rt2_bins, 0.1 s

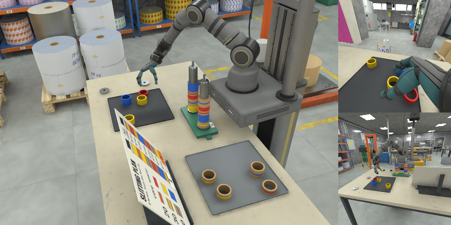R 421 -275 891, 15 63 -76, 97 -23 0, 64, tips 13 1 105, 18 78 106, 3 78 105. Base. Camera 740 984 1646, -25 -77 -59, -93 35 -5

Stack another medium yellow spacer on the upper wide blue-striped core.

0 133 124 122 128 127 121 52 128 128 128 128 128 128 128 128 128 128 128 128
